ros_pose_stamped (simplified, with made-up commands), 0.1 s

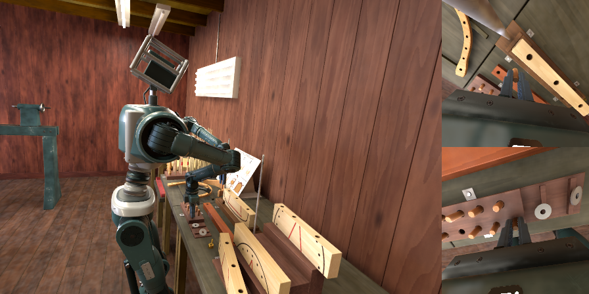R 253 80 49, 6 1 -100, 1 -100 -1, 13. L 460 207 174, 8 5 -100, 49 -87 0, 11. Base. Camera -55 -1059 653, 35 92 -19, 94 -34 8
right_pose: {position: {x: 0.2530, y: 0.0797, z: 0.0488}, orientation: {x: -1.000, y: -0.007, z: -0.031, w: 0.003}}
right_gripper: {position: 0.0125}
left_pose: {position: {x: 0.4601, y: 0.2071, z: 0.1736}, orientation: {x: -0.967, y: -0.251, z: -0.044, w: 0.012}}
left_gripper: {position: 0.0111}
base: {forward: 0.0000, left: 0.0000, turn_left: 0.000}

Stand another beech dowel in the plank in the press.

right_pose: {position: {x: 0.2532, y: 0.0793, z: 0.0489}, orientation: {x: -0.999, y: -0.007, z: -0.031, w: 0.005}}
right_gripper: {position: 0.0002}
left_pose: {position: {x: 0.4995, y: 0.2060, z: 0.1865}, orientation: {x: -0.955, y: -0.293, z: -0.044, w: 0.014}}
left_gripper: {position: 0.0004}
